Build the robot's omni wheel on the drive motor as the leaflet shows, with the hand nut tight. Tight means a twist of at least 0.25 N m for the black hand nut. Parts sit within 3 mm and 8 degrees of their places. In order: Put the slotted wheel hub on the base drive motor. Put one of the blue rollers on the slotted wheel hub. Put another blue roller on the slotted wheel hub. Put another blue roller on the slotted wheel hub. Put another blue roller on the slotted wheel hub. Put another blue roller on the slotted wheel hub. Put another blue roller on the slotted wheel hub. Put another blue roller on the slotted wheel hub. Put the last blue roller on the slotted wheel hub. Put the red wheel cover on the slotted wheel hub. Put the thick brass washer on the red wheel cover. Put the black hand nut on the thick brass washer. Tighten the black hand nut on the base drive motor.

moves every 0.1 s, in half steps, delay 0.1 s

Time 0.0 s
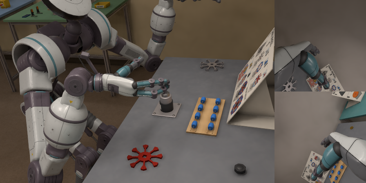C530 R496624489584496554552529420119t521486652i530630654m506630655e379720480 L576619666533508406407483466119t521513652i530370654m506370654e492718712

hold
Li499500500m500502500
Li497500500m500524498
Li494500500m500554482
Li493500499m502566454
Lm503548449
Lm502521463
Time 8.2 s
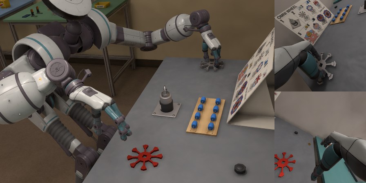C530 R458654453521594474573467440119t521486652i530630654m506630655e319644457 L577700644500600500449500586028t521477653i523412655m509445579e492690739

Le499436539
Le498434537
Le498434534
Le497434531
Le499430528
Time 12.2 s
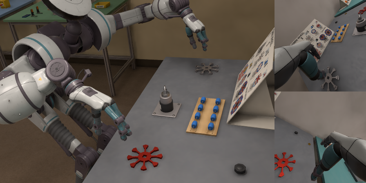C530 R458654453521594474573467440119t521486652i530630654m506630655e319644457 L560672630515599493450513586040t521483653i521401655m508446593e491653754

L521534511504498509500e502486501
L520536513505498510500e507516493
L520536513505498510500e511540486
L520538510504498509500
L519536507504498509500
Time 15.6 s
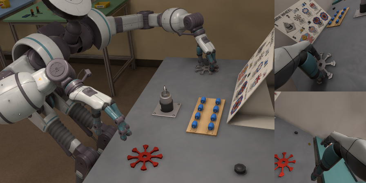C530 R458654453521594474573467440119t521486652i530630654m506630655e319644457 L568701635501600499448501585029t521477654i522409655m508446593e492664751

Lt500499500i500502500
Lt501495499i501506499m500500499
Lt501490498i501511498m500500496
Lt501487497i502514497
L500500500i501512498m501500496
L502498501t501487498i502513498m501500496
L502494501m500500496
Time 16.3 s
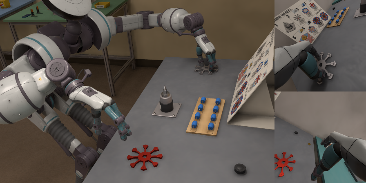C530 R458654453521594474573467440119t521486652i530630654m506630655e319644457 L568701635501600499448501585027t521476653i522411655m509446588e492664751

L500492500m500500496
hold
L500496500m500500496
hold
Lm500500497
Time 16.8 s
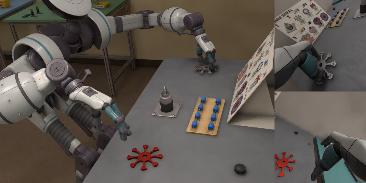C530 R458654453521594474573467440119t521486652i530630654m506630655e319644457 L568700635501600499448501585027t521476653i523411655m509446582e492663751

L498494499m500499498
L497474498
L492448495
L480422490498502496500
L470408484495502490500
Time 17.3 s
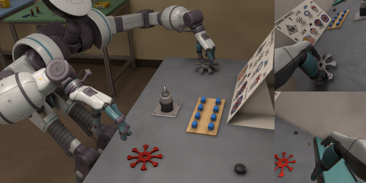C530 R458654453521594474573467440119t521486652i530630654m506630655e319644457 L567693635501600499448502585028t521476653i523411655m509445579e493660751

L462404478492500486500e494464513
L453406473492500483500e494476510
L449412468490502482500e494486506
L447418464490502482500e498484503
L451436465491502487500e503474502
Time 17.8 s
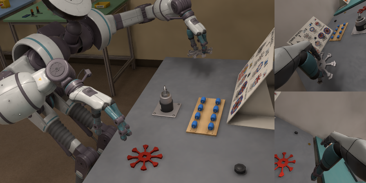C530 R458654453521594474573467440119t521486652i530630654m506630655e319644457 L556668627516598492450515585028t521476653i523411655m509445579e492653754

L459454467494502491500e503456502
L463462469495502492500e503460502
L466466471495500492500e513494491
L469476471496500495500e527534477
L472480470497502498500e536558466
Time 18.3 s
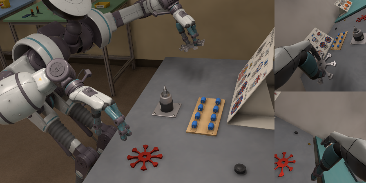C530 R458654453521594474573467440119t521486652i530630654m506630655e319645457 L545656618525596487453524585028t521476653i523411655m509445579e495649752

L472482470497502498500e539564456
L472482470498502496500e541562450
L464482463e549556441
L455486451501502498500
L450488437
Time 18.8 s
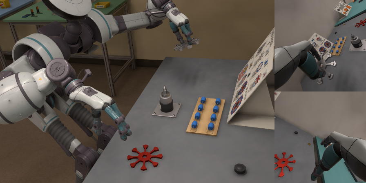C530 R458654453521594474573467440119t521486652i530630654m506630655e320645457 L537652610527595485454527585028t521476653i523411655m509445579e507664737

L445494425501504503500t502487498m500500499
L442504416503504507500
L443512410506504509500
L447518408507506511500
L453524406509506515500
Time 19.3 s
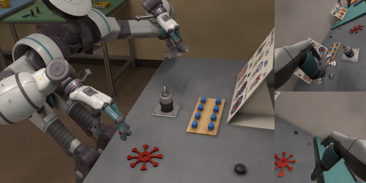C530 R458654453520594474573467440119t521486652i530630654m506630655e320645457 L523653588522597487456522587028t522476653i523411655m509445578e527672705

L457526407509504515500
L461528404510504518500
L464530404510504518500
L469530403509504515500
L474528406508504514500e510500405
